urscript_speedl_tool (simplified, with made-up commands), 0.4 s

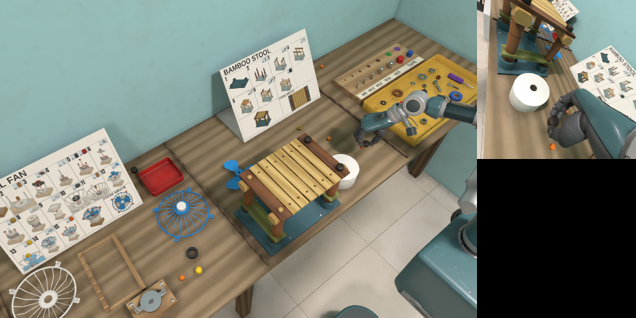R 462 1068 890, 0 100 1, -99 0 12, 17, tips 15 30 124, 24 62 125, 7 62 125, -10 42 57, -22 41 52. Base. Camera 1181, 0 80 61, 100 0 0

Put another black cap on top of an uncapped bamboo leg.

speedl(in_tool([0.081, 0.066, -0.203, 0.00, 0.00, -0.10]), a=5)
rq_move(248)
set_thumb([0.000, 0.000, 0.000])
set_index([0.000, 0.000, 0.000])
set_middle([0.000, 0.000, 0.000])
set_ring([0.000, 0.004, -0.002])
set_little([0.000, 0.000, 0.000])
set_base([0.000, 0.000, 0.000])
